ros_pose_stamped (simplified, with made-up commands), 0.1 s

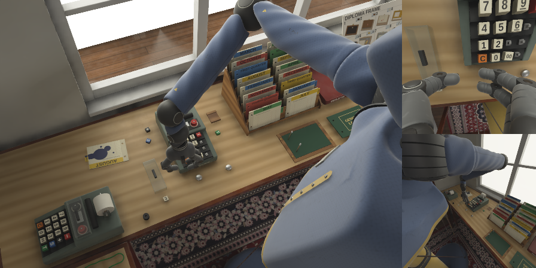R 596 -56 85, -3 -4 -100, -60 -80 5, 35, tips 0 -30 158, 15 27 160, -15 27 160. Base. Camera 177 454 1357, 30 -45 -84, -80 -60 3
pose: {position: {x: 0.5964, y: -0.0558, z: 0.0853}, orientation: {x: 0.948, y: -0.317, z: -0.010, w: 0.025}}
gripper: {position: 0.0346}
thumb: {thumb_x: 0.0000, thumb_y: -0.0298, thumb_z: 0.1584}
index: {index_x: 0.0152, index_y: 0.0275, index_z: 0.1600}
middle: {middle_x: -0.0152, middle_y: 0.0272, middle_z: 0.1597}
base: {forward: 0.0000, left: 0.0000, turn_left: 0.000}

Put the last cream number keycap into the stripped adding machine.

pose: {position: {x: 0.5887, y: -0.0025, z: 0.0759}, orientation: {x: 0.955, y: -0.296, z: -0.006, w: 0.014}}
gripper: {position: 0.0349}
thumb: {thumb_x: 0.0000, thumb_y: -0.0297, thumb_z: 0.1584}
index: {index_x: 0.0152, index_y: 0.0273, index_z: 0.1600}
middle: {middle_x: -0.0152, middle_y: 0.0273, middle_z: 0.1596}
base: {forward: 0.0000, left: -0.0001, turn_left: -0.001}
